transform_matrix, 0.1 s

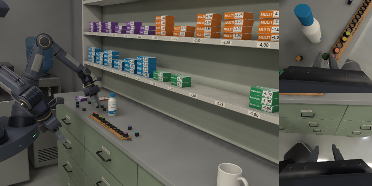R 489 -276 96, 32 38 -87, 76 -65 0, 42. L 468 349 75, 45 -16 -88, -34 -94 0, 20. Camera 941 -1275 548, -12 97 -23, 99 13 4
right matrix: 0.566 0.759 0.322 0.489 0.658 -0.652 0.378 -0.276 0.497 -0.002 -0.868 0.096; gripper: 0.042
left matrix: 0.827 -0.337 0.451 0.468 -0.298 -0.942 -0.157 0.349 0.477 -0.005 -0.879 0.075; gripper: 0.020

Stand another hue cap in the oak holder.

right matrix: 0.567 0.758 0.323 0.488 0.657 -0.652 0.378 -0.276 0.497 -0.002 -0.868 0.096
left matrix: 0.795 -0.417 0.441 0.497 -0.364 -0.909 -0.203 0.302 0.486 0.001 -0.874 0.075; gripper: 0.010
